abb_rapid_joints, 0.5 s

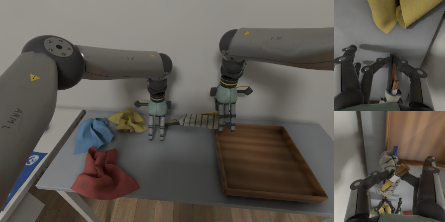R joints 115 13 -130 67 -69 36 -48, 658 -166 98, 0 0 -100, -99 -17 1, 0, tips 0 -8 129, 23 86 142, 0 9 131, -23 82 143. L joints 107 5 -128 65 -64 30 -30, 651 89 25, 1 0 -100, 100 -1 1, 2, tips 0 18 144, 23 -79 145, 0 -2 144, -23 -78 145. Torso joints 617. Base. Camera 140 7 552, 75 7 -66, 9 -100 0
T_ROB_R: MoveAbsJ [115.4,12.8,-129.8,66.5,-68.8,35.7,-48.0], vmax, fine, tool0;
T_ROB_R: g_MoveTo 0.0;
T_ROB_R: Set_thumb [0.0,-7.8,129.3];
T_ROB_R: Set_index [23.0,86.2,141.8];
T_ROB_R: Set_middle [0.0,9.2,130.8];
T_ROB_R: Set_ring [-23.0,82.4,143.0];
T_ROB_L: MoveAbsJ [107.5,5.5,-127.7,64.8,-63.6,29.9,-29.9], vmax, fine, tool0;
T_ROB_L: g_MoveTo 1.6;
T_ROB_L: Set_thumb [0.0,17.5,143.7];
T_ROB_L: Set_index [23.0,-78.8,144.6];
T_ROB_L: Set_middle [0.0,-1.8,144.0];
T_ROB_L: Set_ring [-23.0,-77.7,144.7];
Set_torso [617.1];
Set_base [0.0,0.0,0.0];

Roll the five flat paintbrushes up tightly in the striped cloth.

T_ROB_R: MoveAbsJ [116.9,15.5,-131.0,67.2,-69.4,36.3,-50.8], vmax, fine, tool0;
T_ROB_R: g_MoveTo 0.5;
T_ROB_R: Set_thumb [0.0,-4.1,127.2];
T_ROB_R: Set_index [23.0,91.5,137.9];
T_ROB_R: Set_middle [0.0,4.0,128.0];
T_ROB_R: Set_ring [-23.0,82.8,142.9];
T_ROB_L: MoveAbsJ [107.4,5.4,-127.8,64.6,-63.6,30.0,-30.0], vmax, fine, tool0;
T_ROB_L: g_MoveTo 0.0;
T_ROB_L: Set_thumb [0.0,12.3,141.7];
T_ROB_L: Set_index [23.0,-78.4,144.8];
T_ROB_L: Set_middle [0.0,3.9,141.0];
T_ROB_L: Set_ring [-23.0,-77.8,144.6];
